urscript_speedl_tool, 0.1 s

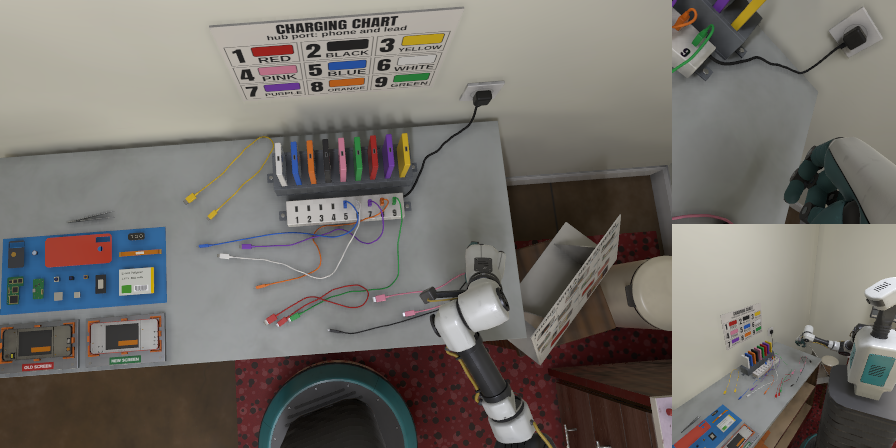R 294 1120 86, 23 96 -14, 9 12 99, 11, tips 18 29 106, 18 66 108, 6 43 74, -10 40 66, -21 39 59. Base. Camera 2091, -1 99 17, 100 1 0

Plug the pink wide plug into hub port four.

speedl(in_tool([0.092, -0.020, 0.029, -0.05, 0.36, -0.17]), a=5)
rq_move(225)
set_thumb([0.000, 0.000, 0.000])
set_index([0.000, 0.000, 0.000])
set_middle([0.000, 0.000, 0.000])
set_ring([0.000, 0.000, 0.000])
set_little([0.000, 0.000, 0.000])
set_base([0.000, 0.000, 0.00])
